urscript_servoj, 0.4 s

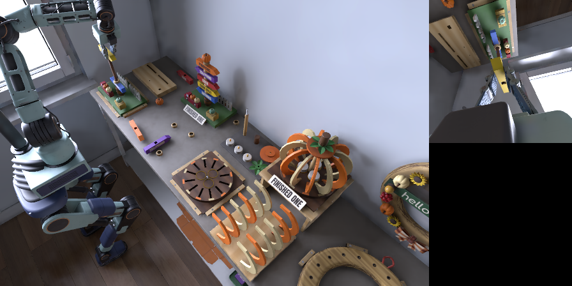R joints -81 34 -95 99 59 94 71, 433 226 293, -1 44 -90, -100 -1 0, 21. Torso joints 222. Base. Camera 95 -972 1053, 39 49 -78, 77 -63 -1
servoj([-1.4100, 0.6018, -1.6511, 1.7231, 1.0274, 1.6424, 1.2419])
rq_move(216)
set_torso([0.222])
set_base([0.000, 0.000, 0.0000])

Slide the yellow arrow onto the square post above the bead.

servoj([-1.3812, 0.6748, -1.5680, 1.8805, 1.1109, 1.5218, 1.1121])
rq_move(236)
